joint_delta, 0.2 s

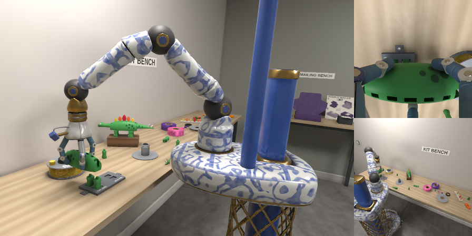R joints -37 42 -14 90 11 50 64, 519 233 106, 0 -1 -100, 71 -71 1, 69, tips 0 -43 146, 36 21 147, -37 21 148. Torso joints 589. Base. Camera 45 890 434, 19 -96 -20, -98 -21 6

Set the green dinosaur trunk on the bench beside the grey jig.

R500499500501500501500485t500509498i484497496m519490495 B498540500
